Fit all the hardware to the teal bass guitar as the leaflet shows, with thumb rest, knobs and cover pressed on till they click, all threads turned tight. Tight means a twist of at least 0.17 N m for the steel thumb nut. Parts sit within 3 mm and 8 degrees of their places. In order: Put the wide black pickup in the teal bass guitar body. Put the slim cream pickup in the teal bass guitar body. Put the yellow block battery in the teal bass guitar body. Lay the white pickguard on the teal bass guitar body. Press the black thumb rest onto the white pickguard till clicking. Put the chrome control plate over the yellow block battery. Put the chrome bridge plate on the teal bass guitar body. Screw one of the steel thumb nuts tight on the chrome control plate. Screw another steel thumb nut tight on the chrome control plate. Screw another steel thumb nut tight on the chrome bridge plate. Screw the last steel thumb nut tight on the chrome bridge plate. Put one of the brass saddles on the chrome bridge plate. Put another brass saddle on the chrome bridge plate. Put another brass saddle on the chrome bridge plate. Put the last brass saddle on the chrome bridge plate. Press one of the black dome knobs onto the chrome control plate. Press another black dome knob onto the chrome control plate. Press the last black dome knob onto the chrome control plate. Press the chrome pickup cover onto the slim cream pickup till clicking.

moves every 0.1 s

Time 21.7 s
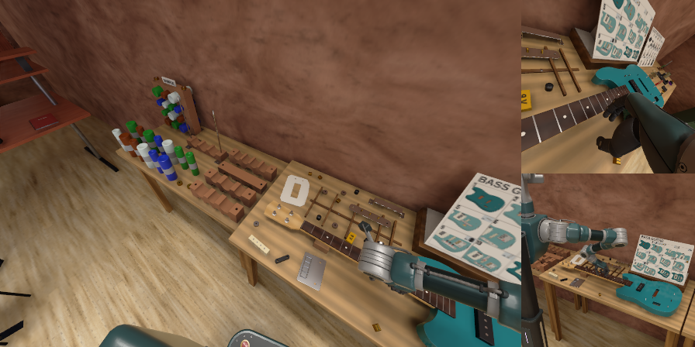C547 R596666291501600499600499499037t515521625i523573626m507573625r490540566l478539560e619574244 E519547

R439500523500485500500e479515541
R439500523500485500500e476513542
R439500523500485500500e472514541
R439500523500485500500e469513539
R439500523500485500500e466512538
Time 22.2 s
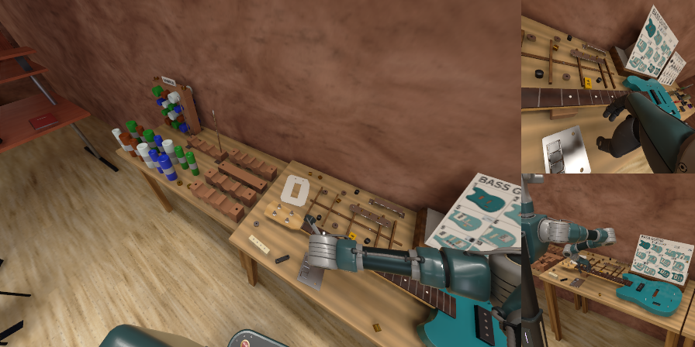C547 R561666305501600499595499530037t515521625i523573626m507573625r490540566l478539560e605582267 E519547

R439500523500485500500e463510536
R439501523500485500500e461509533
R439502523500484500500e459508530
R440504523500484501500e457508527
R440506523500485501500e456508524
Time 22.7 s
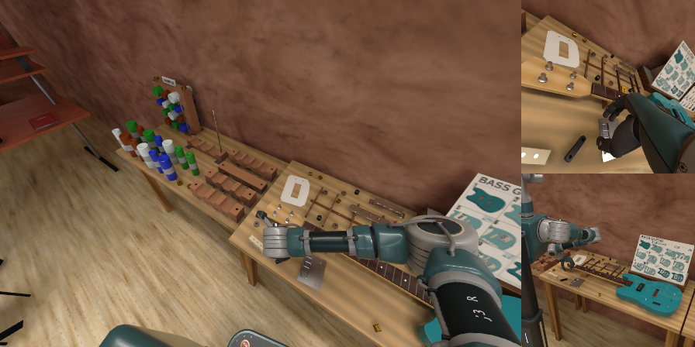C547 R530668318501600499583500556037t515521625i523573626m507573625r490540566l478539560e583587284 E519547

R440509523500485500500e453508521
R443513521501486500500e453509516
R448518519501487500500
R460521515501490501500e467520500
R476521509500493501500e481524492
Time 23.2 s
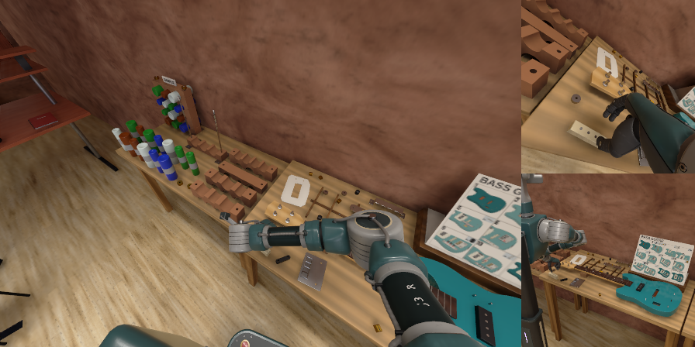C547 R504677328501600499568500573037t515521625i523573626m507573625r490540566l478539560e560594291 E519547

R490516503e492520490
R498508500501499500500
hold
hold
hold
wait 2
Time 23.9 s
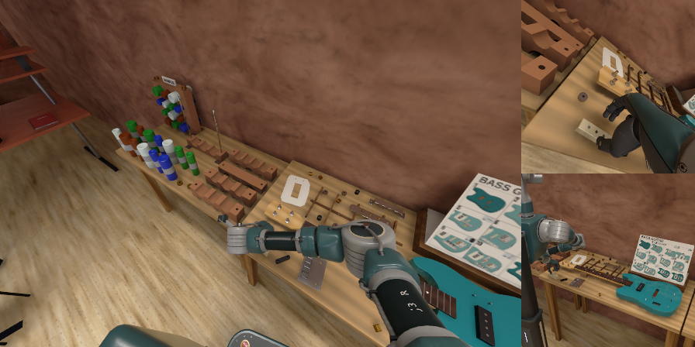C547 R503680329501600499567500574037t515521625i523573626m507573625r490540566l478539560e558599288 E519547

R500500499
hold
R500500499
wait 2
R497503496500500501500
R495506493e499510494
R496509494e499513491
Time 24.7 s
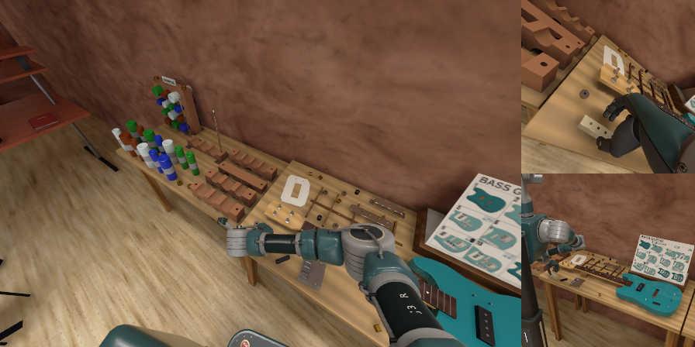C547 R502682327500600499567501574037t515521625i523573626m507573625r490540566l478539560e558601287 E519547

R498510497t500504500i500495500m500497500e498513492
R499510499t500510500i500490500m500492500e498511493
R499508499t500513500i500487500m500488500e499509493
R500504500t500508500i500493499m500489500
Rt500499500i500495499m500495500
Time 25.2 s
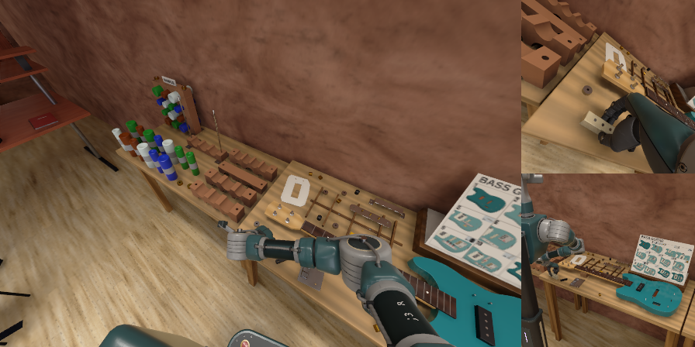C547 R502686327500600499567501574018t515530625i524563626m507563626r490540566l478539560e557606284 E519547

Rt500506498i500495499m500499499r500500499
Rt501516495i499492498m499496497r500500497l501500498
Rt502524492i498489497m499492496
R499500499t503525491i498488496m499491496r500500497l501500497
R499499499r500500497
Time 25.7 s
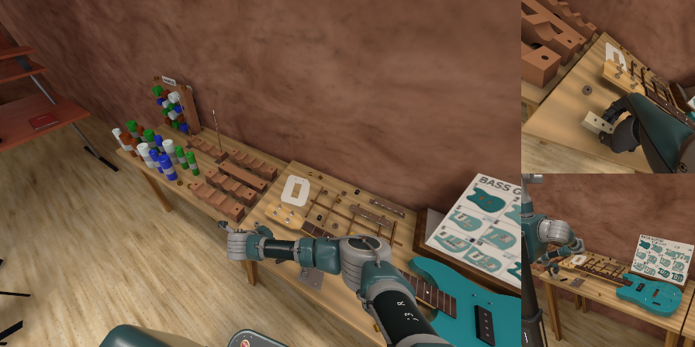C547 R502686327500600499567501574016t515531624i524562626m506562625r490540563l479539557e557606284 E519547

R499492499i498487495m500490496r500500497l501500497
R501484500r500500497
R508476500500502500500r500500497l500500498
R517471498500504500500l500500498
R533468497500507500500r500501497l500500498e533484500
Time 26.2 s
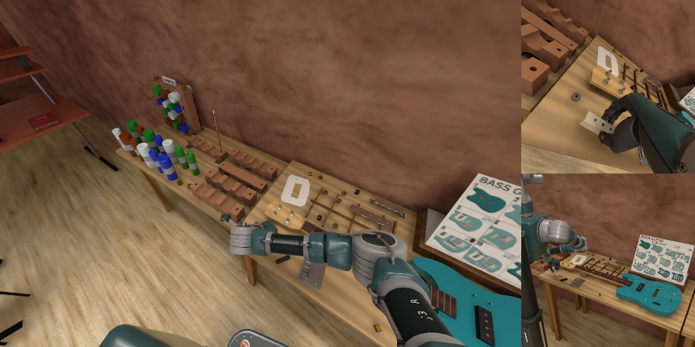C547 R505677327500600499569501572016t515531624i524561626m507562625r491540559l479539554e563603285 E519547

R547469495500509500500e543482496
R556475493500511500500e548484489
R559481491499512500500r499501499l500501499e547486483
R560486489499512500500e546487478
R561489489500512500500e544486475
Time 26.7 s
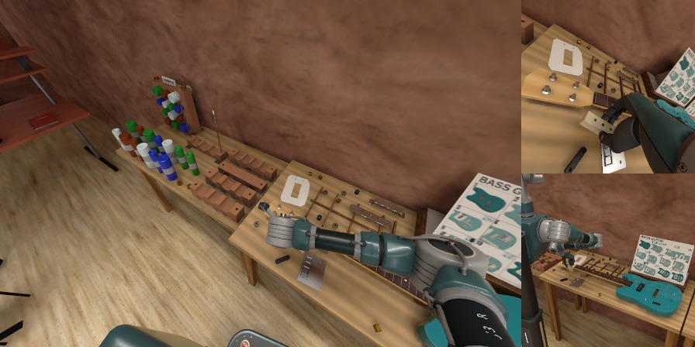C547 R537664323499600499583501555016t515531624i524561626m507562625r490541557l479540552e586594278 E519547

R561493487500513500500r500502499l500501499e541487472
R560495486500513499500e537488470
R560498485500513499500e535488467
R560499483500513499500e533487465
R560499481499512500500e530487464
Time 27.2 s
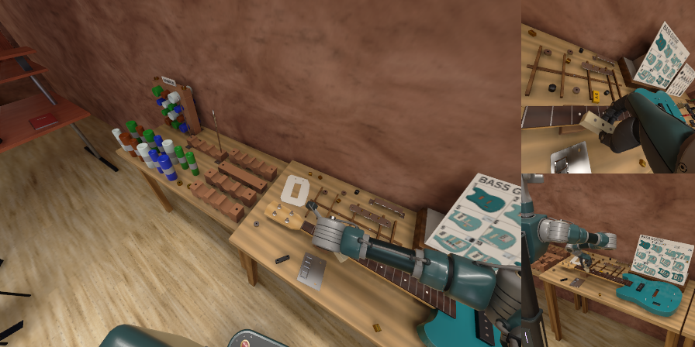C547 R570663315499600499594501534016t515531624i524561626m507562625r490543556l478541551e606588261 E519547

R559499480499513500500e527486463
R559499479500513499500e524485463
R558500478500513499500e521485463
R557500476500513499500e519484463
R557499475500513500500
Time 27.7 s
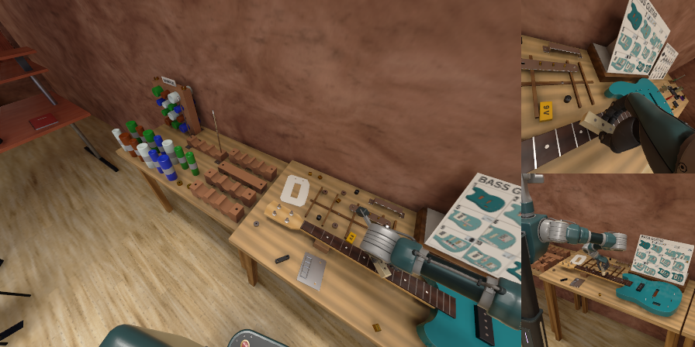C547 R599663304499600499599501513016t515531624i524561626m507562625r490543556l478541551e618580241 E519547

R557498474500513500500
R556499472500513499500
R555499470500513499500
R555499469500513500500e507484470
R554499468500513500500e505485474
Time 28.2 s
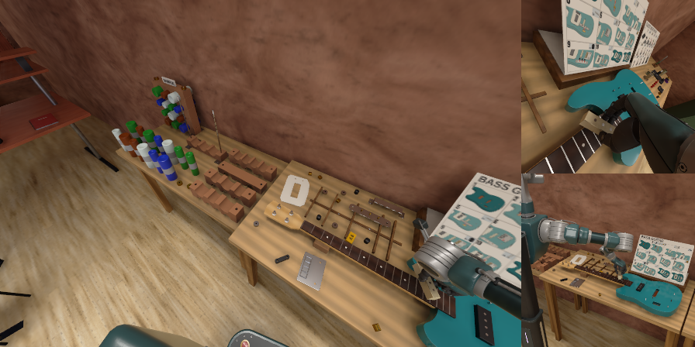C547 R632663288499600499599501486016t515531624i524561626m507562625r490543556l478541551e623573224 E519547

R553498468500512499500e503488476
R552499466500512499500e502489478
R551499464500513499500
R551500463500513500500
R550501462500513500500
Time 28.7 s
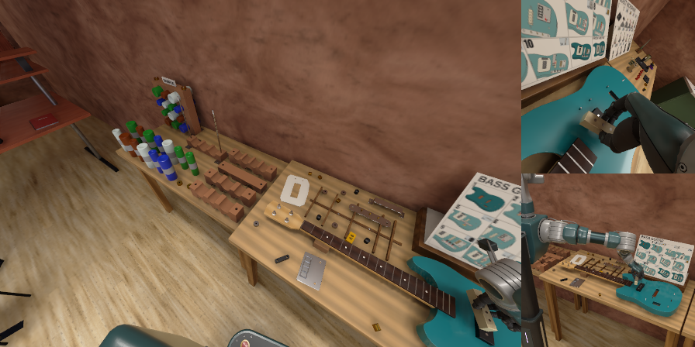C547 R661663269499600499593501464016t515531624i524561626m507562625r490543556l478541551e624567213 E519547

R549502462500512499500t504523492l500501500
R547503461500512499500
R544505462500512499500
R539507465500510499500
R527509475500507500500
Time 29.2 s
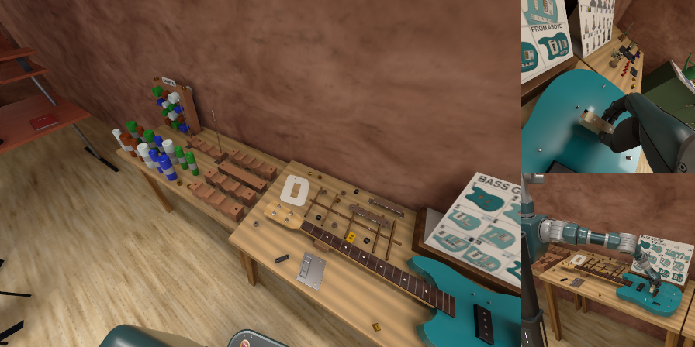C547 R684667250499600499584500445016t515531624i524561626m507562625r490543556l478542551e624568210 E519547

R515509484500505500500
R505505493
R500501497
hold
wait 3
R498498500
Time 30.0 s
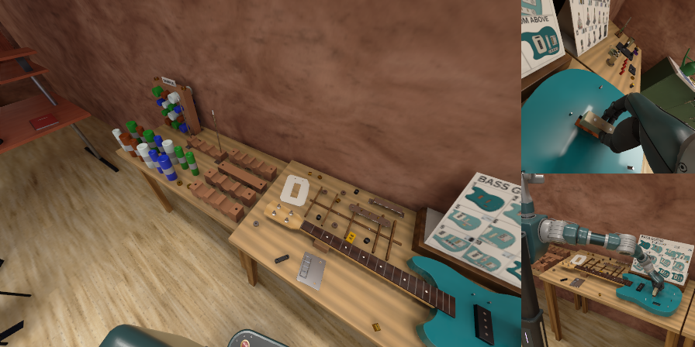C547 R687669247499600499582500443016t515531624i524561626m507562625r490543556l478542551e623570211 E519547

R497498500
hold
hold
hold
R500503500500500499500
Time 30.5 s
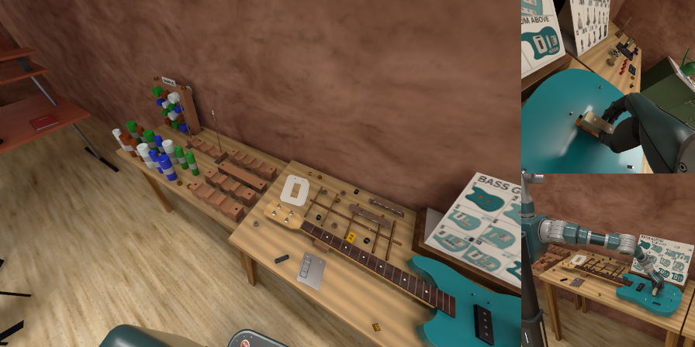C547 R687669248499600499582500443016t515531624i524561626m507562625r490543556l478542551e623570211 E519547

R500508501500500498500
R499510501
R499509500e499505510
R499509499
R498510500
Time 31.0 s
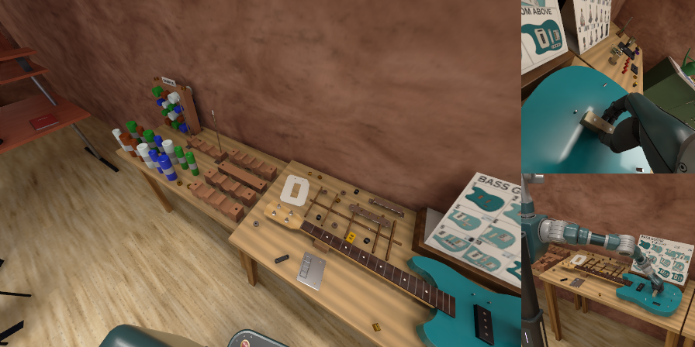C547 R688675248501600499582499443016t516531624i524561626m507562625r490543556l478542551e623572215 E519547

R498507499
hold
Rt502523492
hold
E498500
E485501
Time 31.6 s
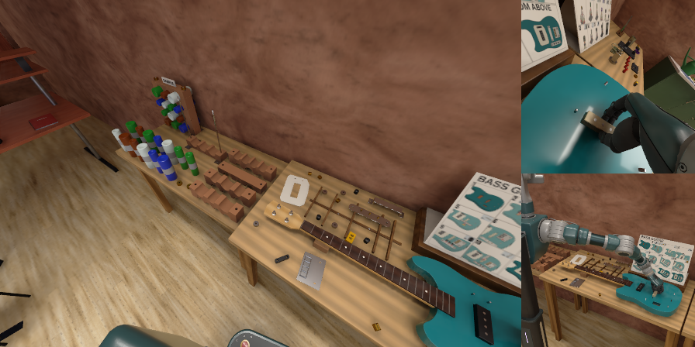C547 R688676249501600500582499443016t515531624i524561626m507562625r490543556l478542551e623574217 E519547

E460503
E428505
E396508
E370509
E353511
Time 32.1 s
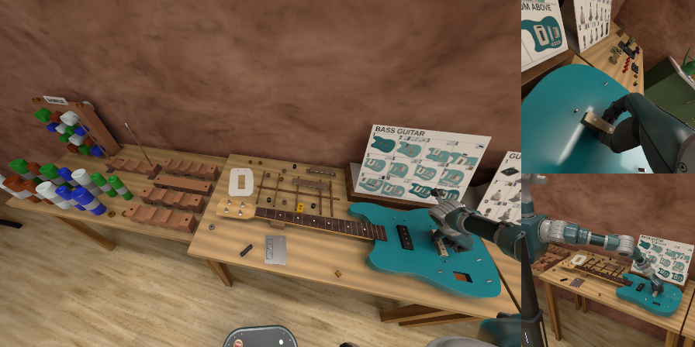C549 R659675331501600500599499486016t515531624i524561626m507562625r490543556l478542551e616573273 E492549

E346511
E349511
E362510
E385508
E417506
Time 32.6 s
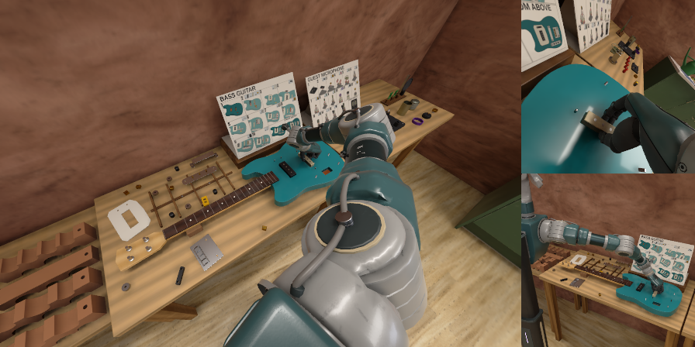C552 R550674412501600500582499557016t515531624i524561626m507562625r490543556l478542551e557572340 E449552

E452504
hold
hold
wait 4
Rt502517495i499491497m499493497
Rt501505499i500497499m500498499
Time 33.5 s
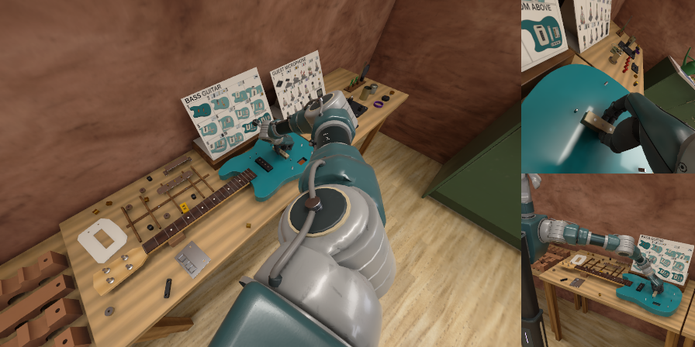C553 R528674416501600500575499566016t515531624i524561626m507562625r490543556l478542551e544572346 E443553

Rt500499500i500501500m500501500
Rt500499500i500501500m500501500
Rt500498500i499502500m500502500
R500501497t500497500i500502500m500502500
Rt500493500i500508500m500506500r500499502l500499501
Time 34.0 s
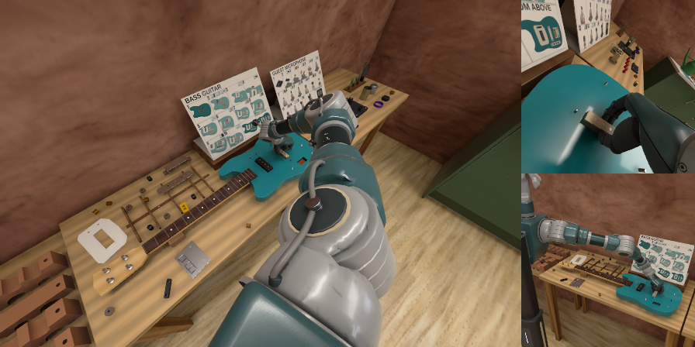C553 R528674416501600501575499566020t515530624i524564626m507565625r490543556l478542551e544572346 E443553

Rt500491500i500509499m500506500r500498504l500498504
Rt500491500i500509499m500504500r500497505l501498506
Rt499492500r500499506l500499504
R499498498t499494501i500499501l500500502
R499490498t500500501i500500501m500499500r500500505l501499503
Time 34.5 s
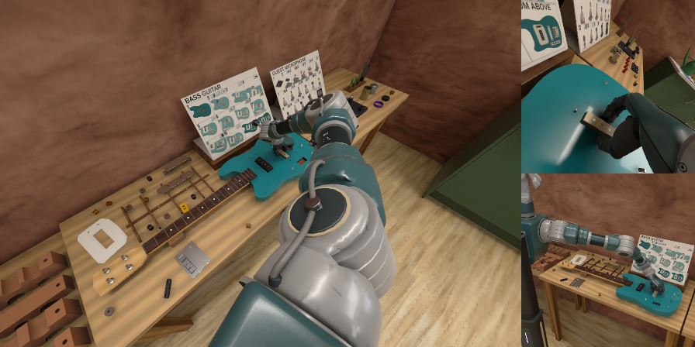C553 R528674416501600500575499566036t515521624i524573625m507570625r490541563l478540556e544572345 E443553

R497482496500499500500t500505500i500499500m500498500r500500502
R485478488500494500500t500502500i500503500m500502500r500500502
R470481478500488500500t500493500i500507500m500509500l500500501
R457487471500484500500t500488500i500510500m500513500
R451493467500481500500t500489500m500510500
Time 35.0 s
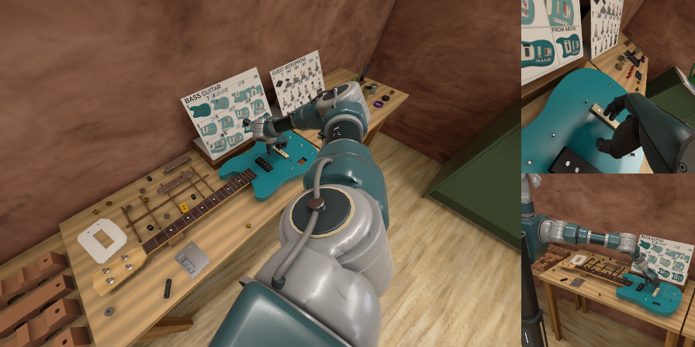C553 R516665408501600501564499577046t515517624i524579625m507577625r490540566l479539559e549566345 E443553

R448496466500480500500
R449498465499480500500
R449499465499480500500e486503504
R449500465500480500500
R448500466500480500500
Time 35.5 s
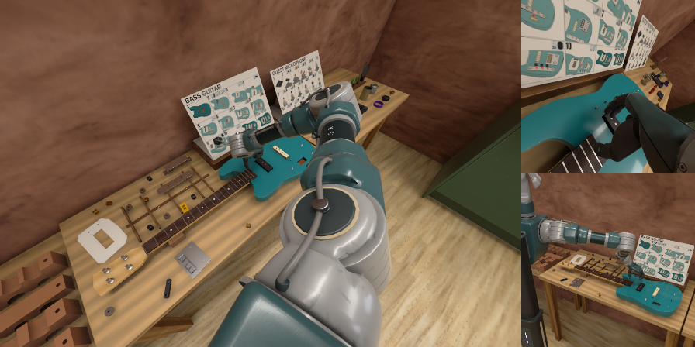C553 R489664391501600500531499595057t515511624i524583625m507582625r490541566l479539559e544567346 E443553

R449500465499480500500
R449499465499479501500
R449499466500479501500
R450500466500480500500e474509502
R449500465500480500500e471507502
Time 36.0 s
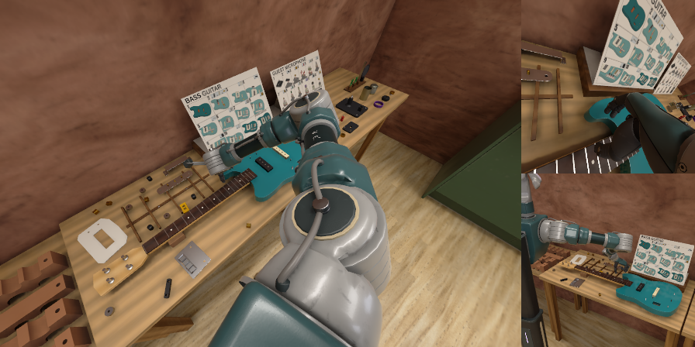C553 R461665373501600500494500600057t515511624i524583625m507582625r490541566l479539559e533572348 E443553

R449501466500480501500e469507501
R449502466500480501500
R450504466500480500500
R451506466500481500500
R454509468500482500500
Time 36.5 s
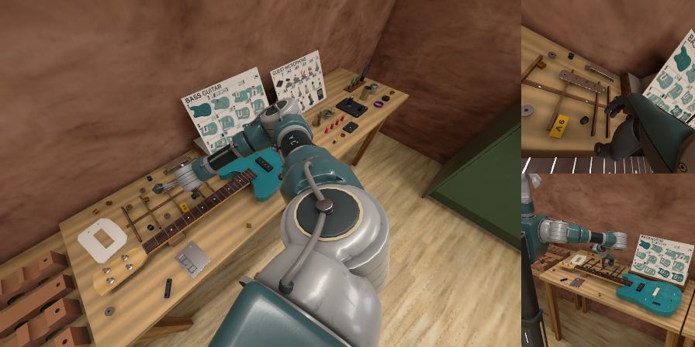C553 R434667355501600499458501591057t515511624i524583625m507582625r490541566l479539559e515578347 E443553

R460511472500484500500e467510492
R473513480500489501500e476507493
R485512489500494501500
R495508495
hold
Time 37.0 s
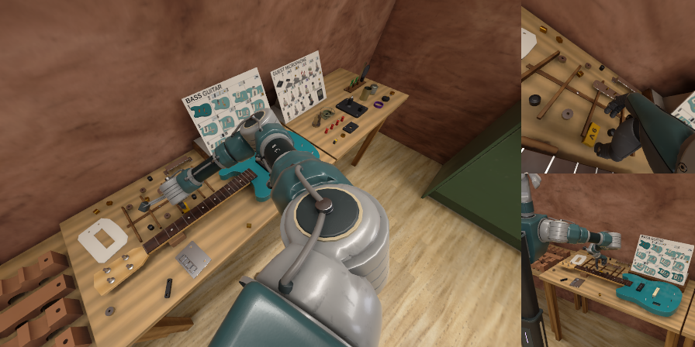C553 R422673347501600499443501582057t515511624i524583625m507582625r490541566l479539559e505582343 E443553

hold
hold
hold
R501505497
R502512495
R502517496
